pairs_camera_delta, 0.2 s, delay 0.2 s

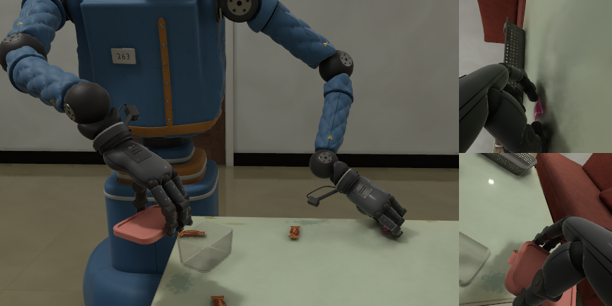R -117 105 707, 10 92 37, 84 12 -52, 79, tips 16 -1 125, 28 94 126, 6 94 124, -17 94 121. L 386 177 968, 71 66 24, -24 -9 97, 17, tips 16 -23 107, 26 -70 109, 6 -44 75, -13 -40 67. Camera 436, -1 -96 -27

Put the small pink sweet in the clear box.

R: position x=+0 y=+0 z=+0 grip=-15 thumb thumb_x=+2 thumb_y=+44 thumb_z=-2 index index_x=-1 index_y=-23 index_z=+1 middle middle_x=+0 middle_y=-16 middle_z=-2 ring ring_x=+0 ring_y=-9 ring_z=+1 | L: position x=+0 y=+1 z=+1 rotation rx=-0.1 ry=+0.0 rz=+0.1 grip=-8 thumb thumb_x=+1 thumb_y=-5 thumb_z=+0 index index_x=+0 index_y=+8 index_z=+0 middle middle_x=+0 middle_y=+0 middle_z=+0 ring ring_x=+0 ring_y=+0 ring_z=+0
